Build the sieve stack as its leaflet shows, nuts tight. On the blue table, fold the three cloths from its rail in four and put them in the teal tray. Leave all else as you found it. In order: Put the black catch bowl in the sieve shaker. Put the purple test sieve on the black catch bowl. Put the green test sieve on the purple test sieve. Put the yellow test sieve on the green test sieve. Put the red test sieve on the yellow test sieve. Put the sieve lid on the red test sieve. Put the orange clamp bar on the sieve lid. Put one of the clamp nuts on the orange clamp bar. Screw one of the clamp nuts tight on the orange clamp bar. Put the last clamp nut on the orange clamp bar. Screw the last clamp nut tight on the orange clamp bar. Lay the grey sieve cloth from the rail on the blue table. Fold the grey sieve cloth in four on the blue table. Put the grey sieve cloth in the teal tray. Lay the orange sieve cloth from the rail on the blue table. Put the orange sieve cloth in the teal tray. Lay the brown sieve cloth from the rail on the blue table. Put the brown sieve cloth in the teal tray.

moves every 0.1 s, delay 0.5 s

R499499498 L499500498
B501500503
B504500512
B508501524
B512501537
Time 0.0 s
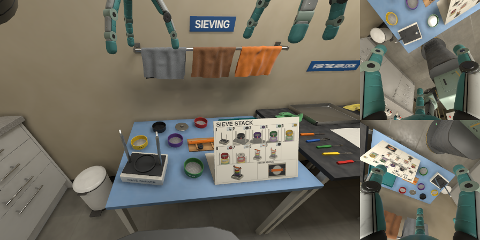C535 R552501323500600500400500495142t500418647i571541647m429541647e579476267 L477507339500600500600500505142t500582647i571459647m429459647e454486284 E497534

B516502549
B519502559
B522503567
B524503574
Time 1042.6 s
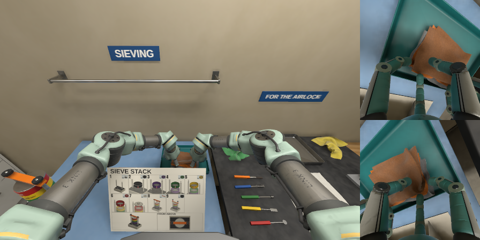C537 R526672376496596526544525414045t500470646i526515647m474515646e571578318 L491671378508596525556475579044t500531647i526485647m474485647e442580319 E500536

R502487497t500496500i503502500m497502500e500491502 L497487497t500503500i503499500m497498500
R502485498 L497485498t500503500i503499500m497498500
R503484498500501500500 L497484498m498499500
R503483498500502500500 L498483498500498500500i501499500
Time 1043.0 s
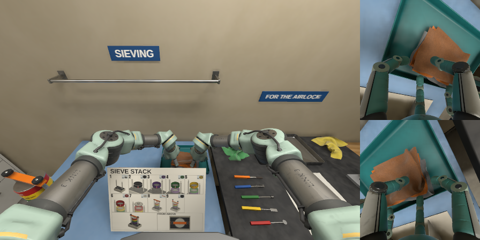C537 R526670376496596526544525414054t500465646i530517647m470517646e572576318 L491670378508596525556474579053t500534647i530483647m470483647e441579319 E500536

R503481498501503500500 L497481498501495501500
R503478499501503500500 L496478499502493501500
R504475499501504500500 L495475499502492501500
R505472499501504500500 L495472499502492500500
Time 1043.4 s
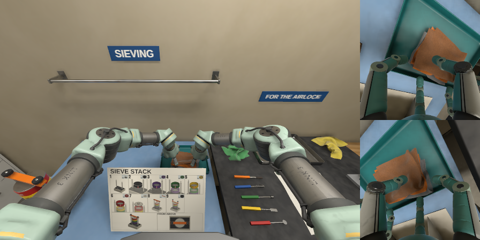C537 R527666376496596527544525414061t500461646i533519647m467519646e573572319 L490666378508596525556474579060t500538647i533481647m467481647e439576320 E500536

R505469499502504500500 L494469499501491500500
R506466500502504499500 L494466499501492500500
R506465500502504499500 L493465500501492501500
R506467499501504499500 L494467500501493501500
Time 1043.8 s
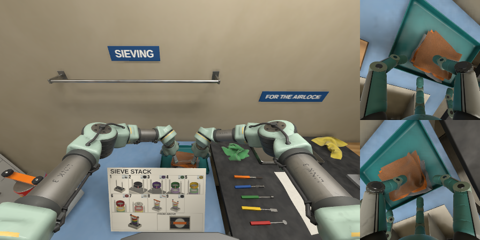C537 R528660376497596527541526413062t500461646i534519647m467519646e576567319 L489660378506596527551474582062t500539647i534481647m466480647e437570321 E500536

R505471499501503500500 L495470500501494500500
R504476499 L496476499501495500500
R503481499500501500500 L497481499501496500500
R502488499500501500500 L498488499
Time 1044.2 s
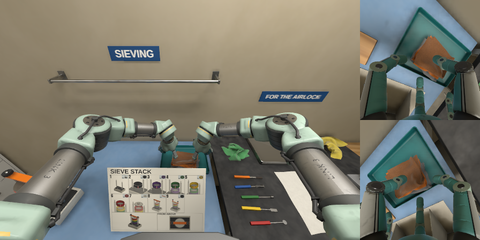C537 R530650377499596530537528411062t500461646i534519647m467519646e579559319 L487649379503596529543472586062t500539647i534481647m466480647e434562321 E500536

hold
hold
hold
hold
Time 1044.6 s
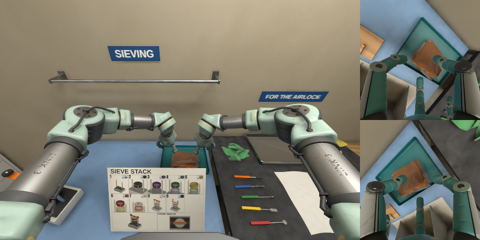C537 R532640377500595531534529410062t500461646i534519647m467519646e582553318 L485640379501595531537471589062t500539647i534481647m466480647e432556321 E500536

hold
hold
R499499499
hold
hold
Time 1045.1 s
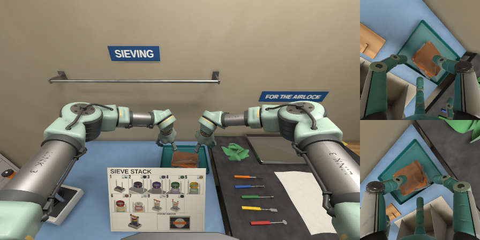C537 R532638377500595531533529410062t500461646i534519647m467519646e582553318 L485638379500595531535471589062t500539647i534481647m466480647e432555321 E500536

hold
R500494498t500499500i501501500m499501500e497503502 L499494498t500501500i501499500m499499500e503497500
R501489498t500497500i503502500m497502500e498495500 L498489498t500504500i503498500m497498500e502493501
R502482498 L497483498499500500500
R504477497499500500500t500496500i504502500m496502500 L496478498t500503500i503498500m497498500
R504472496t500496500i504502500m496502500 L495472497498500500500t500504500i504498500m496498500
R505468496498501500500t500496500m496502500 L494469495
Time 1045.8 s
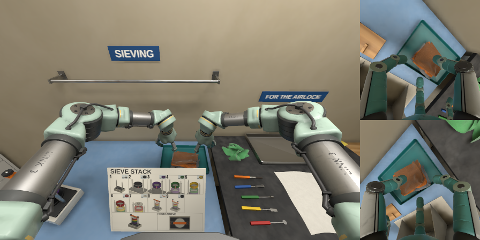C537 R532638377500595531533529410062t500460646i534519647m466520646e582553318 L485638379500595531535471589062t500539647i534480647m466480647e432555321 E500536

R506466495498501500500t500494500i505503500m495503500 L493467494498500500500t500506500i506497500m494497500
R506466494t500496500 L492467493498500500500t500503500i503498500m497498500
R507467493498500500500t500494500i506504500m494503500 L491467493498500500500t500507500i506496500m494497500
R507468493498500500500t500497500i504502500m497502500 L491469492498500500500t500504500i503498500m497498500
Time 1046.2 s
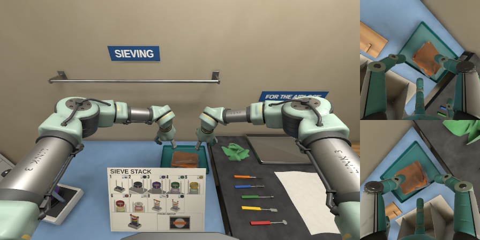C537 R533632377500595530533528410071t500456646i538522647m462522646e583548317 L484631379500595530535472589070t500543647i537478647m463478647e431550321 E500536

R507470492498500500500t500493500i506503500m494503500 L491471491498500500500t500507500i507496500m493496500
R506472492498500500500t500496500i503502500m497502500 L490472491498500500500t500503500i504498500m496498500
R506474491498501500500t500493500i506504500m493504500 L489474490498500500500t500507500i507496500m493496500
R506476491498501500500t500497500i503502500m497502500 L489476490498500500500t500504500i503498500m497498500
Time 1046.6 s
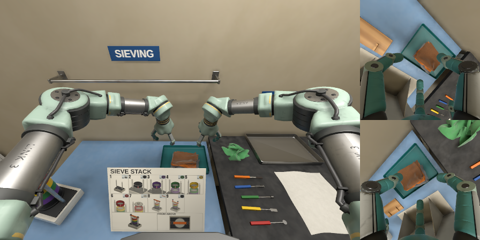C537 R535620375501596528532527409083t500450646i543525647m457525646e586540315 L481620377500596528535474590082t500549647i542475647m458476647e428542319 E500536

R507477490498501500500t500493500i507504500m493504500 L488478489498500500500t500507500i506497500m494496500
R507479489497500500500t500497500i503502500m497502500 L488479488497500500500t500503500i503498500m497498500
R507479488t500493500i506504500m494504500 L488480487t500507500i506497500m494496500
R507481486497500500500t500498500i502501500m498501500 L487480485497500500500t500502500i502499500m498499500
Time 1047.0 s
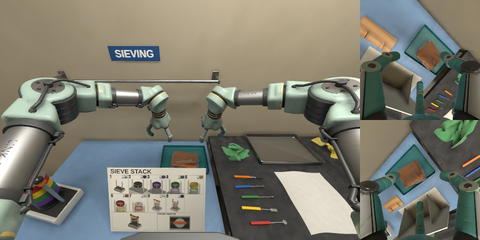C537 R538611373500597526532524408095t500444647i548528647m452528647e589534313 L478611375500597526535476590096t500556647i548472647m452472647e424536317 E500536

R507481484t500493500i506503500m494504500 L486481483t500507500i506496500m494497500
R507482482497500500500t500498500i502501500m498501500 L485481481497500500500t500502500i503499500m497499500
R507482480497500500500t500493500i507504500m493504500 L484483479t500508500i507496500m493496500
R507483478497500500500t500498500i503501500m498501500 L483483478497500500500t500503499i503499499m497498499
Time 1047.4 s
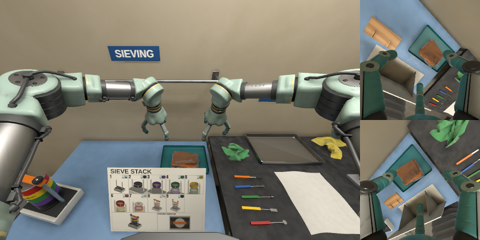C537 R540604370500597523532522408108t500438647i554531647m446531647e591530310 L474604371500597523535479591108t500562647i554469647m446469647e419531314 E500536

R507484477497500500500t500492500i507504500m493504500 L483485476497500500500t500507499i507496499m494496499
R507485476t500497500i502501500m498501500 L482485475497500500500t500503500i503498500m498499500
R507486475497500500500t500492500i507504500m493504500 L482487474497500500500t500507500i506496500m493496500
R507488475t500498500i502501500m498501500 L481488474t500501500i501499500m498499500
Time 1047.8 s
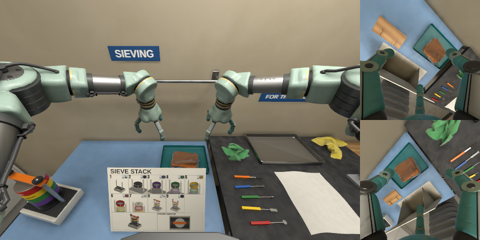C537 R543598364500598520532519407120t500432647i558534647m441534647e595526307 L469598365501598520535481592120t500568647i559466647m441466647e414527311 E500536

R506490476497500500500t500494500i505503500m494503500 L483490476498500500500t500506500i505497500m495497500
R506492479t500498500i502501500m498501500 L485492478498500501500t500503500i502499500m498499500
R504494483t500496500i504502500m496502500 L488494482498500501500t500505500i504498500m496498500
R504496488499500500500 L491496486
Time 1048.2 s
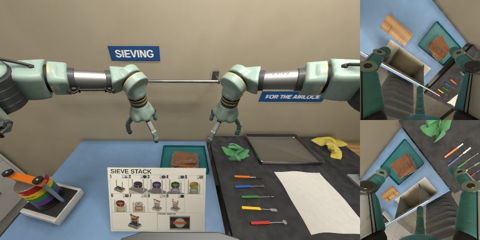C537 R545593357500598517532517407134t500425647i565537647m435538647e600522303 L463593357501599517535484592134t500575647i565462647m435462647e406523306 E500536

R502498492
L498498496499500500500
hold
hold
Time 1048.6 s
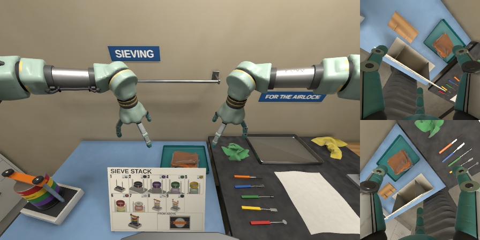C537 R547590349500599515532514406142t500420647i570540647m430540647e604520299 L458590350500599515536486592142t500581646i569460646m430460647e400521301 E500536

L500499498
hold
hold
hold
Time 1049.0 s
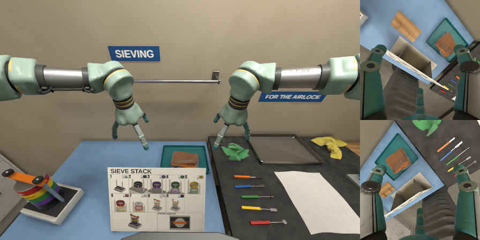C537 R548590348500599514532514406142t500418647i571541647m429541647e604520298 L456590348500599514536487593142t500582646i571459646m429459647e399521300 E500536

hold
hold
L500499499
L500499500
hold
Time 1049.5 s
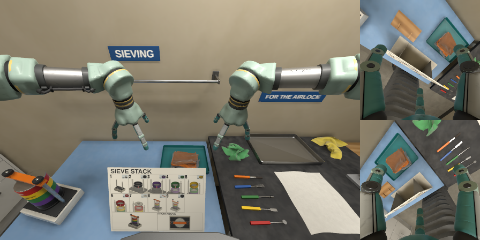C537 R548590348500599514532514406142t500418647i571541647m429541647e604520298 L456590348500599514536487593142t500582646i571459646m429459647e399521300 E500536

hold
hold
hold
hold
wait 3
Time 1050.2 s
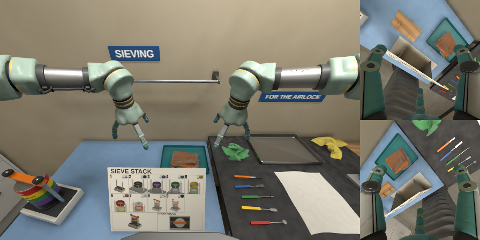C537 R548590348500599514532514406142t500418647i571541647m429541647e604520298 L456590348500599514536487593142t500582646i571459646m429459647e399521300 E500536

hold
hold
hold
hold
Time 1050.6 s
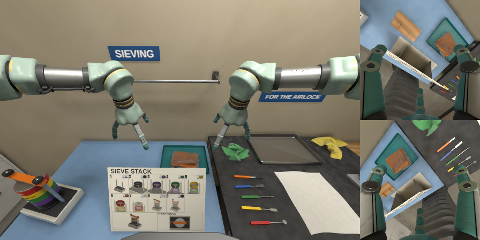C537 R548590348500599514532514406142t500418647i571541647m429541647e604520298 L456590348500599514536487593142t500582646i571459646m429459647e399521300 E500536

hold
hold
hold
hold
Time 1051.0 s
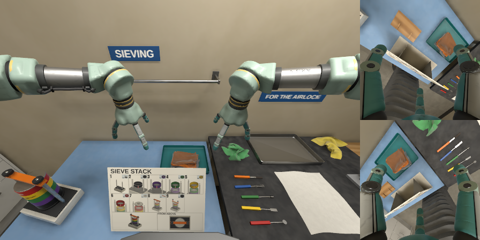C537 R548590348500599514532514406142t500418647i571541647m429541647e604520298 L456590348500599514536487593142t500582646i571459646m429459647e399521300 E500536

done
